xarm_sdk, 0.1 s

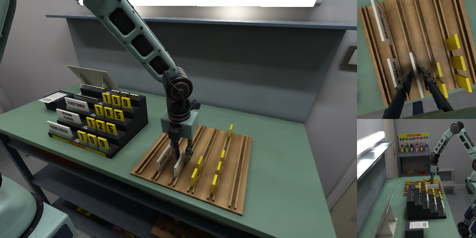R 427 -228 66, 17 -1 -99, -1 -100 1, 30. Base. Camera -7 -391 505, 78 32 -53, 39 -92 1
arm.set_servo_cartesian([426.9, -228.0, 65.7, 179.7, -9.6, -0.4])
arm.set_gripper_position(184)
base.move(0.0, 0.0, 0.0)

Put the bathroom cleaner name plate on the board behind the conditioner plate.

arm.set_servo_cartesian([426.8, -228.0, 65.7, 179.7, -9.6, -0.4])
arm.set_gripper_position(0)
base.move(0.0, -0.2, 0.0)
